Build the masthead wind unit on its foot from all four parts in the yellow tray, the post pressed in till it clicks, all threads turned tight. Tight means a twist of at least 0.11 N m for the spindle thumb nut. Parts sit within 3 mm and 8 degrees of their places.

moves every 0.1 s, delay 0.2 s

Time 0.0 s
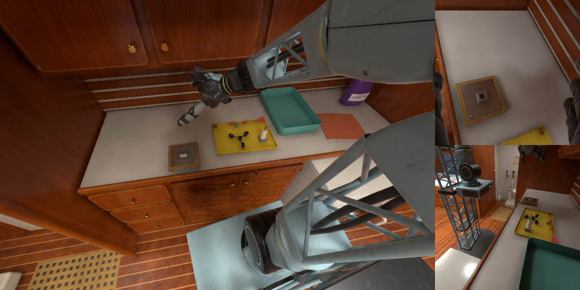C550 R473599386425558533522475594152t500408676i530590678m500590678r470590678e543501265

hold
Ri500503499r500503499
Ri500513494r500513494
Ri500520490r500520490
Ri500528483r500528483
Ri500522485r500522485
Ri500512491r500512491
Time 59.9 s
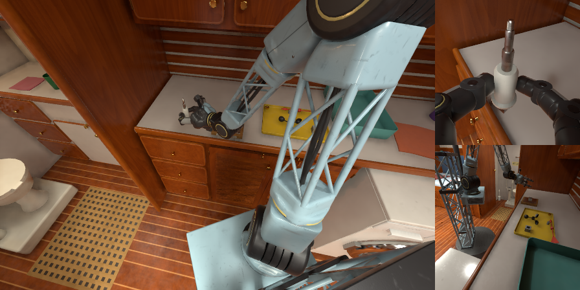C550 R464631408433535565569498572021t500474675i530595676m500518677r470596676e546507316

R499500500 B489501442
B490501447
B491501452
B492501458
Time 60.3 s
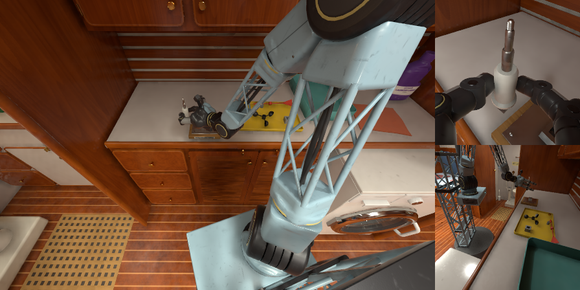C550 R464631408433535565569498572021t500474675i530595676m500518677r470596676e546507316

B493501464
R499500500 B494501470
B495501476
B497501482
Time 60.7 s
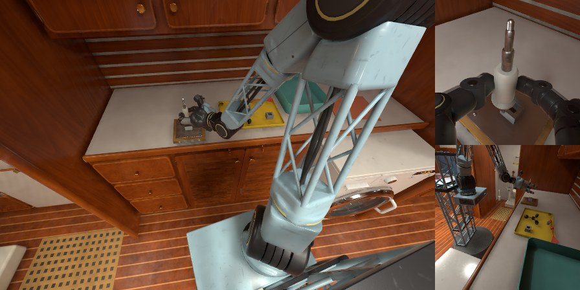C550 R464631408433535565569498572021t500474675i530595676m500518677r470596676e545507316

R499500499 B498501489
hold
hold
hold
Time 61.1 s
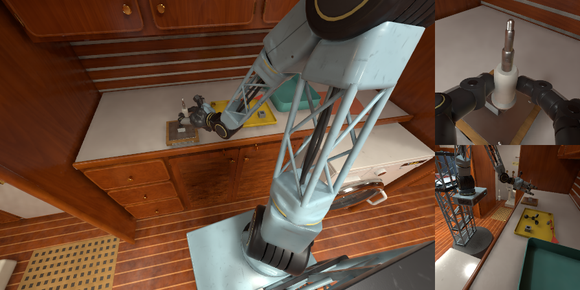C550 R463631408433535565569498572021t500474675i530595676m500518677r470596676e545507316

hold
R494504503500499500500 B500500500
R487510507500497500500
R482515512500496500500
R480516513500495500500
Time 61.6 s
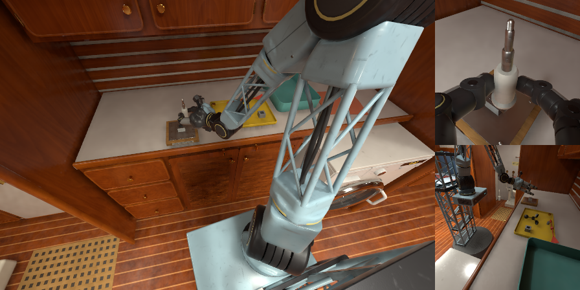C550 R461632409432535565569498573021t500474675i530595676m500518677r470596676e546509321

R483515509500496500500
R490513505500498500500
R496511501500499500500
R499510501
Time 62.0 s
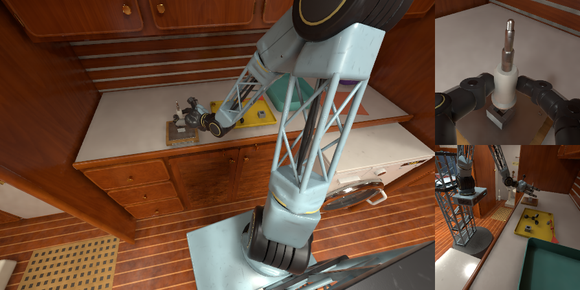C550 R454638413429535561564498577021t500474675i530595676m500518677r470596676e547514332

R500507501
hold
Rt500519493m500474489r500499500
hold
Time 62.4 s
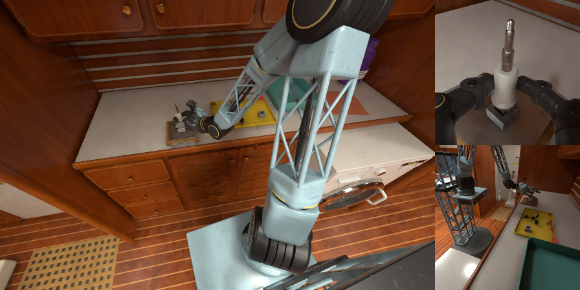C550 R453642414428535560563498577021t500474675i530595676m500518677r470596676e548517338

Rt500522491m500469485
R500501500t500526489m500465482
R500503500m500464481
R500505500
R500506500m500463481
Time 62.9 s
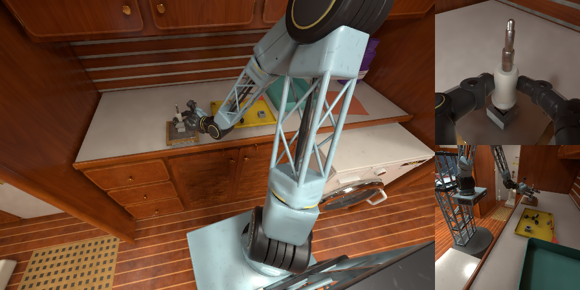C550 R453643414428535560564498577021t500474675i530595676m500519677r470595676e548518339

R500506500
R500505500
R500505499
R500504499
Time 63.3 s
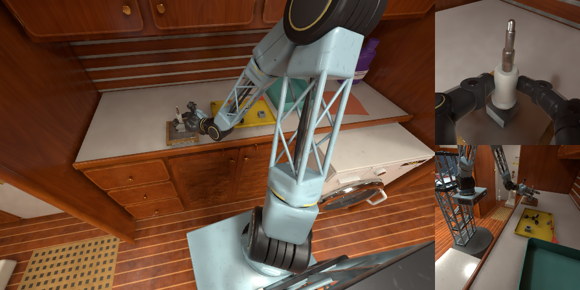C550 R453645414428535560564498577021t500474675i530595676m500518677r470595676e548519341

R500502500
hold
hold
R500503500
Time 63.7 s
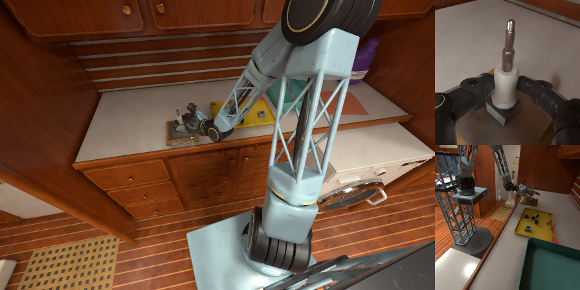C550 R453647414428535560564498577021t500474675i530595676m500518677r470595676e548520343

R500505500
R500506500
R501506500
R501506500
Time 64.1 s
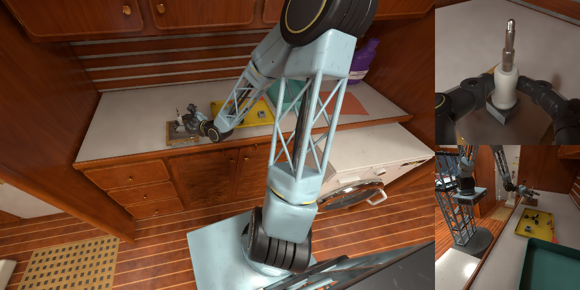C550 R453648414428535560564498577021t500474675i530595676m500518677r470595676e548521344

R500506500
R500507499
R500509500
R500509500
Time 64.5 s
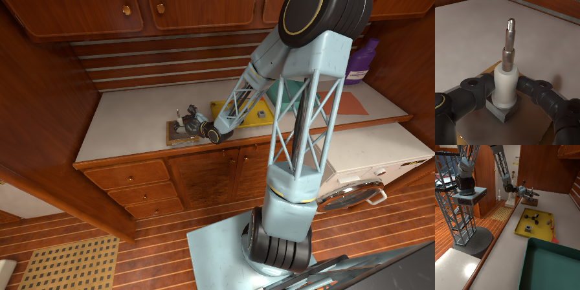C550 R453650414428534560564498577021t500475675i530595676m500519677r470595676e548523347

hold
R501505499
R501502500
R500499500
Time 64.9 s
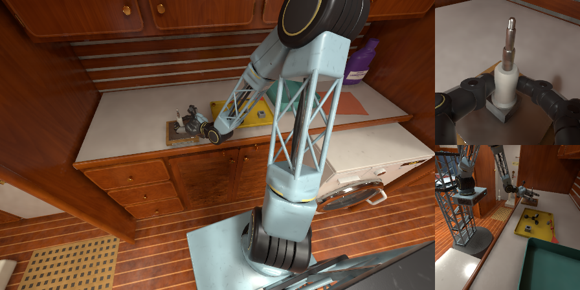C550 R453650414428534560564498577021t500475675i530595676m500519677r470595676e548523347

R501497500
R501496500
hold
hold
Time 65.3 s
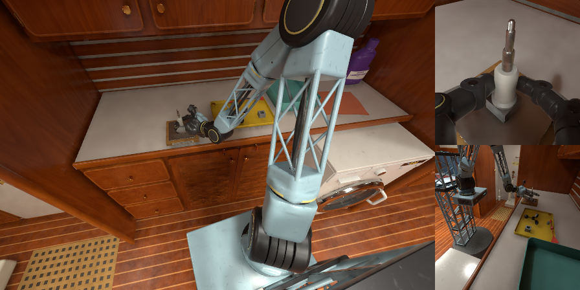C550 R453649414428536560564498577021t500474675i530595676m500519677r470595676e548522346

R500497499e497497497
Re490496495
Re486494493
Re485494493
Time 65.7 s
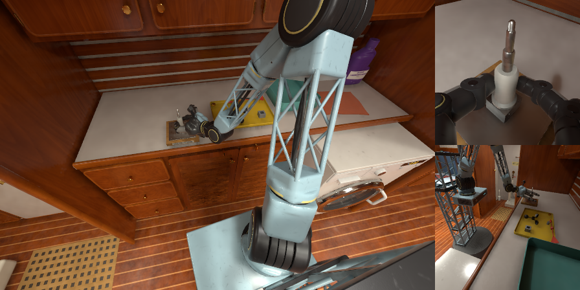C550 R453649414428536560564498577021t500475675i530595676m500519677r470595676e547522345

Re485494492
Re485495492
Re485495492
Re486495493
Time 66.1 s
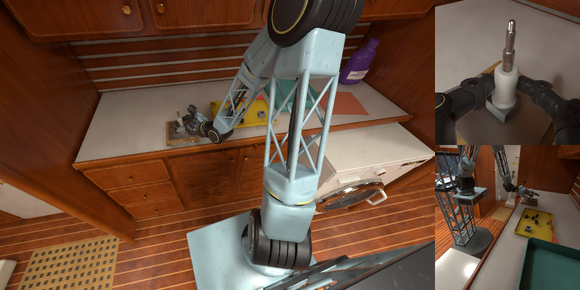C550 R453649414428536560563498577021t500475675i530595676m500519677r470595676e540519342

Re486496493
Re486496492
Re486496492
Re487497493
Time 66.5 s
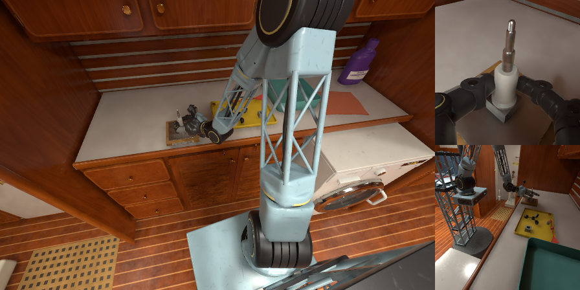C550 R453649414428536560563498577021t500475675i530595676m500519677r470595676e533518340

Re487497493
Re487497493
Re487497493
Re487497493
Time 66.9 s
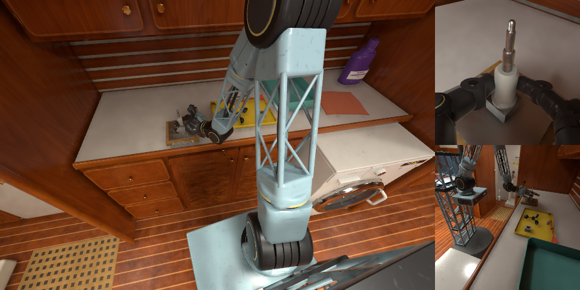C550 R453649414428536560563498577021t500475675i530595676m500519677r470595676e528517338

Re487498493
Re487498493
R501497500500500500500e488498493
Re488498493
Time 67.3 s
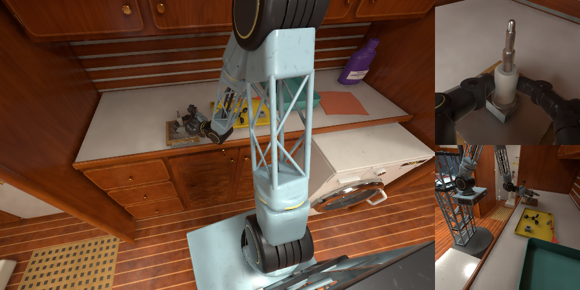C550 R453649414428536560563498577021t500475675i530595676m500519677r470595676e522517336

Re488499493
Re488499494
Re488499494
Re487499494
